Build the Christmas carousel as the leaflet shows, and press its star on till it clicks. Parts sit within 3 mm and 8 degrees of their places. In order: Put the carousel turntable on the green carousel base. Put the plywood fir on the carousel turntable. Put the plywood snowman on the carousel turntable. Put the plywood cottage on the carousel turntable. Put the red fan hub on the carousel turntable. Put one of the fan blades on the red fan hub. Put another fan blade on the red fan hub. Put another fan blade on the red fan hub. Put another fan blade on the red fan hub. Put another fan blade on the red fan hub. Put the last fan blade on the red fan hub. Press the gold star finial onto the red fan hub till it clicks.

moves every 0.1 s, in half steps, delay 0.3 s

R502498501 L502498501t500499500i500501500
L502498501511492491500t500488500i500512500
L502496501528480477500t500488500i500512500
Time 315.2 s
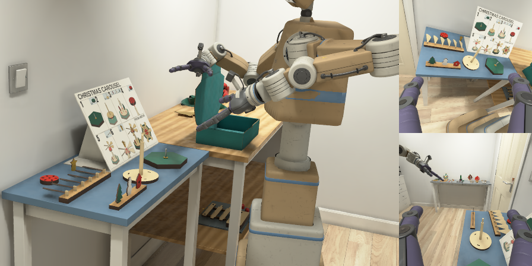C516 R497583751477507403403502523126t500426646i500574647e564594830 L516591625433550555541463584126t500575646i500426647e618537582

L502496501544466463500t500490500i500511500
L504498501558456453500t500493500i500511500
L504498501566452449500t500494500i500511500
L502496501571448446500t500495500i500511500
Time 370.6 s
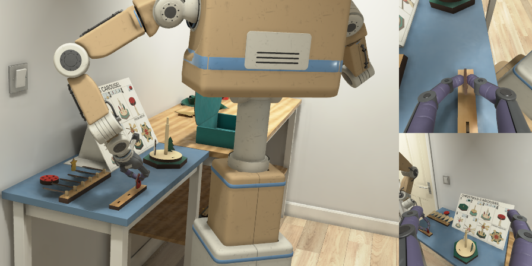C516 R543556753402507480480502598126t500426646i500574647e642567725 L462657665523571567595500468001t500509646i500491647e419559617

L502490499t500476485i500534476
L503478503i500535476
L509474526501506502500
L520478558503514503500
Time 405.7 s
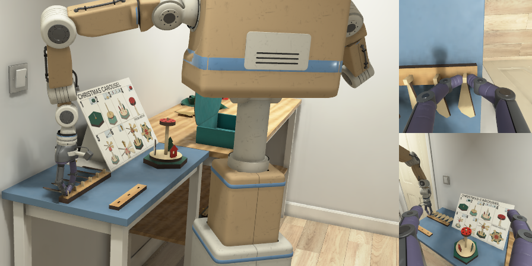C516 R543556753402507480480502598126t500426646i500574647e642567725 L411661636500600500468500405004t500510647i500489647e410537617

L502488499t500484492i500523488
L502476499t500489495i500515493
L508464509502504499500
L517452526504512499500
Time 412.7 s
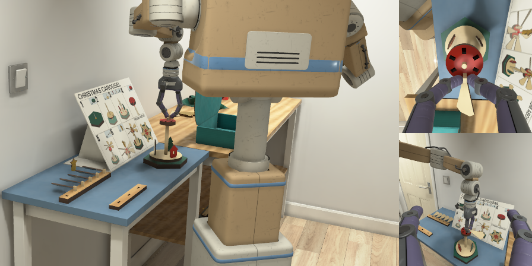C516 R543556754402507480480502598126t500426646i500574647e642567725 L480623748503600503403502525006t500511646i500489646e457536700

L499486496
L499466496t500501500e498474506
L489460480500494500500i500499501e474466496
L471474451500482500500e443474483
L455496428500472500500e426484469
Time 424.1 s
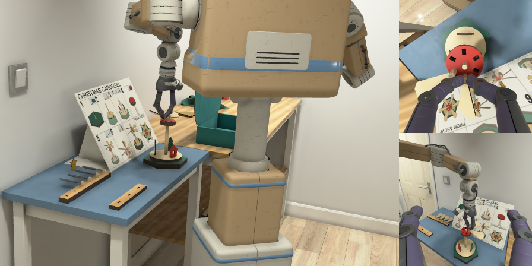C516 R543556754402507480480502598126t500426646i500574647e642568725 L475623746498600503428501430000t500508645i500492646e454533700

L504498499500536500500
L504496499500536500500
L504496499500536500500
L505498497500534500500
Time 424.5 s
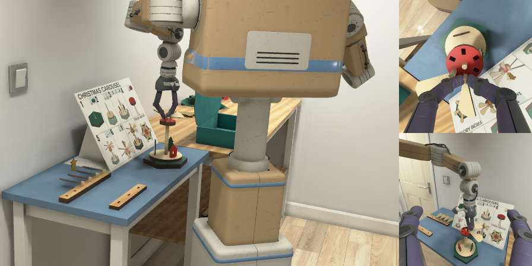C516 R543556754402507480480502598126t500426646i500574647e642568725 L476623747499600504413501451000t500508645i500492646e454532700

L505498497500534500500
L505498497500536500500
L505496497500536500500
L505496497500536500500
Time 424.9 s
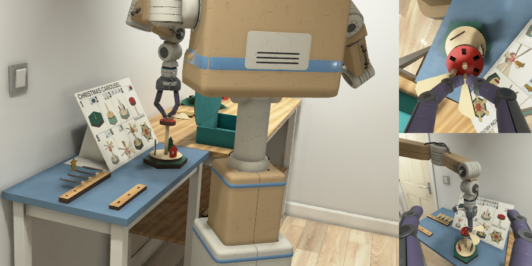C516 R543556754402507480480502598126t500426646i500574647e642568725 L477623748500600504403501476000t500508645i500492646e456531701

L507496496501536498500
L506498495500534500500
L504498495500534500500
L506498495500534500500
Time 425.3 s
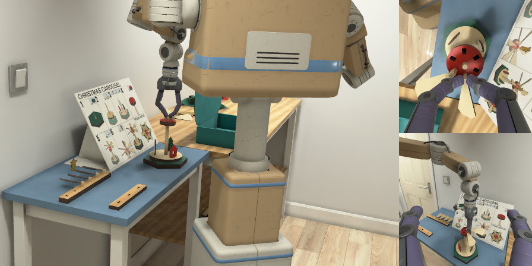C516 R543556754402507480480502598126t500426646i500574647e642568725 L479623748501600504400501503000t500508645i500492646e457530701

L502496494500520500500
L499496496
hold
hold
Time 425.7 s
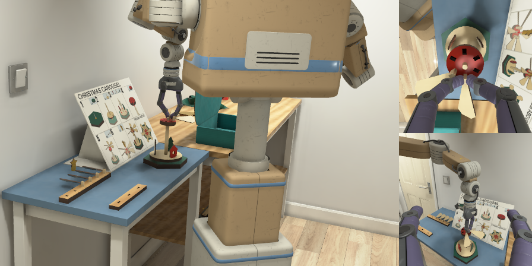C516 R543556754402507480480502598126t500426646i500574647e642568725 L480623748502600503404501527000t500508645i500492646e458529702

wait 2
Lt500479489i500533478
Lt500490496i500516492
Lt500501500i500499500
Lt500502500i500498500
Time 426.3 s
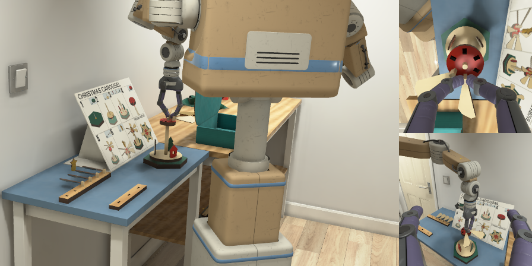C516 R543556754402507480480502598126t500426646i500574647e642568725 L480623748502600503404501528000t500508645i500492646e458529702

Lt500503500i500497500
Lt500502499
hold
Li500499500
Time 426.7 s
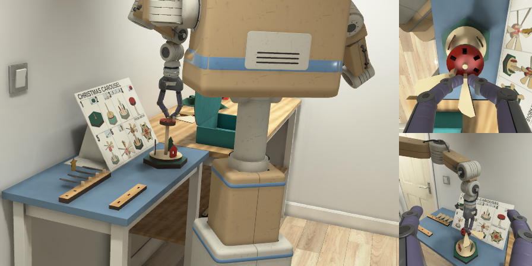C516 R543556754402507480480502598126t500426646i500574647e642568725 L480623748502600503404501528004t500510646i500490646e458529702

hold
L499482496
L497462495
L486464477500492500500t500501501i500499500
L469482449500480500500t500502501i500498500e442482476
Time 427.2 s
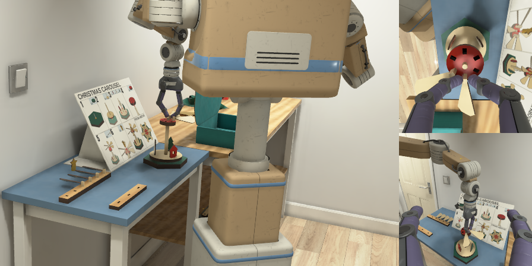C516 R543556754402507480480502598126t500426646i500574647e642568725 L480623748502600503404501528007t500512645i500488646e458529702

L454500430500470500500e426500467
L448514422498464499500e427512459
L446522421499464498500
L448524422499464498500
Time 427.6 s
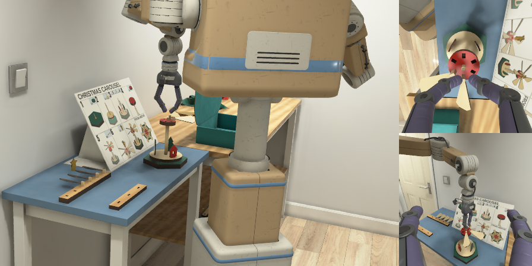C516 R543556754402507480480502598126t500426646i500574647e642568725 L477618743502600503402501521009t500513646i500487646e450524699

L450524422498464499500
L449526420498462501500t500501500
L448524422498464499500
L450524422498466499500
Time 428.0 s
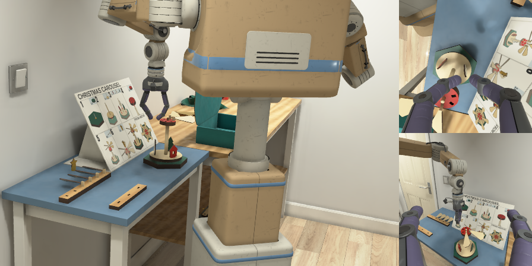C516 R543556754402507480480502598126t500426646i500574647e642567725 L466622727502600504400502495011t500514646i500486646e433528689

L450528422498464499500
L450530422498464499500
L448530422498464499500e464506433
L450528422498464499500e470508433
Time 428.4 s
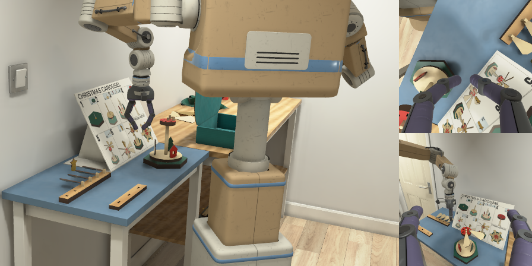C516 R543556754402507480480502598126t500426646i500574647e642567725 L455628711501600503405502468012t500515646i500486646e421532675

L452530425500464500500e473508429
L454532425500464500500
L452532425498464499500
L450532424498462501500
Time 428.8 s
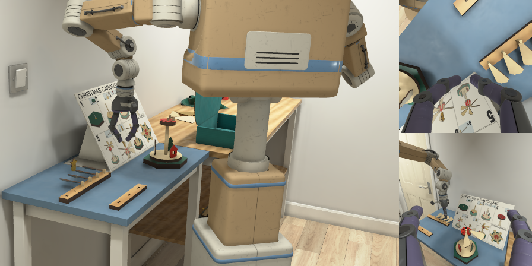C516 R543556754402507480480502598126t500426646i500574647e642568725 L444635694500600502418501443012t500515646i500486646e413534660

L449534426499462502500
L452534425500464500500
L455532428500466500500
L453534427500464500500
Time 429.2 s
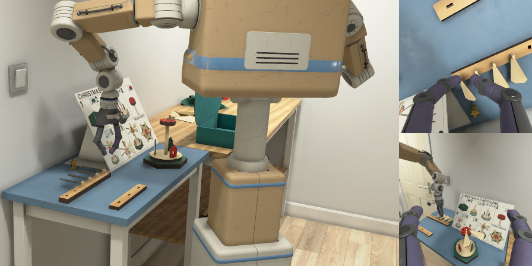C516 R543556753402507480480502598126t500426646i500574647e642568725 L433642679500600501436501423012t500515646i500486646e409536645

L462536440500472500500
L477538460500482500500
L490538478500490500500
L498536493
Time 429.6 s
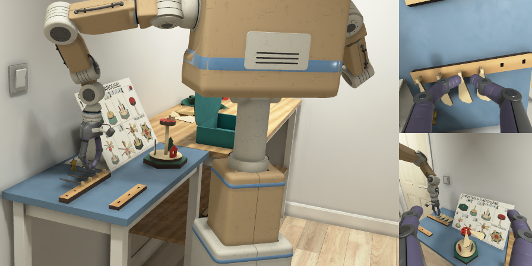C516 R543556753402507480480502598126t500426646i500574647e642568725 L422651663500600500459500409012t500515646i500486646e408536632

L501522498
L502506501
L502498499
hold
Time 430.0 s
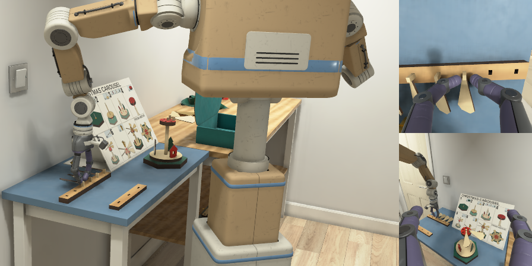C516 R543556754402507480480502598126t500426646i500574647e642567725 L418659658500600500468500405012t500515646i500486646e409540632

hold
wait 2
L504496501
hold
hold
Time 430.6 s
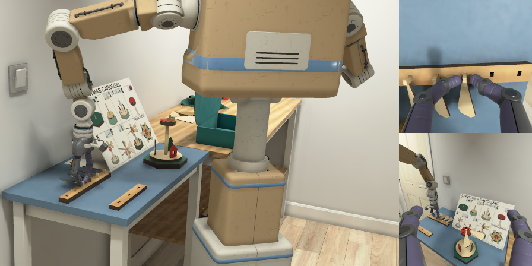C516 R543556753402507480480502598126t500426646i500574647e642568725 L418660658500600500468500405012t500515646i500486646e409541632

Lt500498500i500502500
Lt500496500i500504500
Lt500496500
Lt500496500i500504500
Lt500496500i500504500
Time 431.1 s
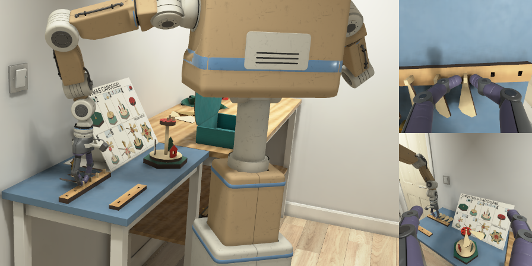C516 R543556753402507480480502598126t500426646i500574647e642568725 L419660658500600500468500405010t500514646i500487646e409541633

Lt500499500i500501500
Lt500490495i500516492
Lt500481489i500529482
Lt500476485i500535476
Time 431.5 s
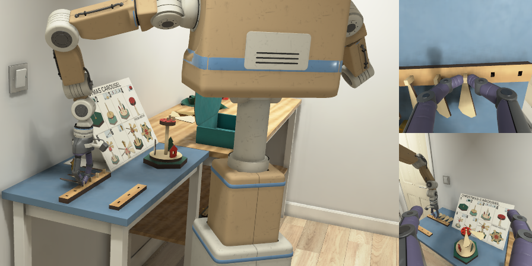C516 R543556753402507480480502598126t500426646i500574647e642568725 L419660658500600500468500405003t500510646i500490647e409541633

L501488498t500477486i500534477
L502476499
L510462509502502501500
L520450525506504502500t500478487
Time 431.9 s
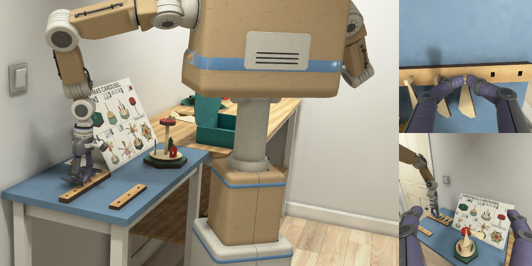C516 R543556753402507480480502598126t500426646i500574647e642568725 L419660658500600500468500405000t500508645i500492645e409541633

L530438540508508502500
L538428555510510503500
L544426561511512503500e496478513
L547428564513512504500
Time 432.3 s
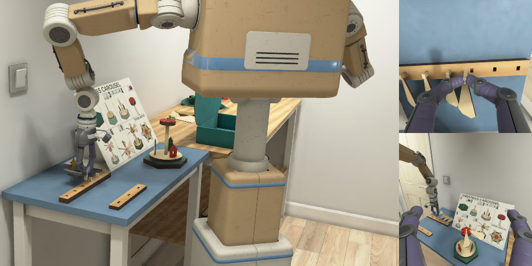C516 R543556753402507480480502598126t500426646i500574647e642568725 L421652662499600503466502406000t500508645i500492645e408537630

L549436567511514503500
L551442574511514503500
L552452576511512503500
L555460579511512503500
